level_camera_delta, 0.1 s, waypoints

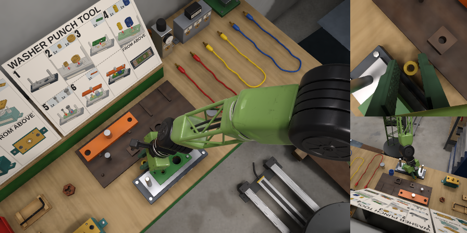R -114 1070 262, -49 87 -10, -20 0 98, 29. Camera 1118, 0 93 37, 100 0 0

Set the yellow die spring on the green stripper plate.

R500518500500500500500
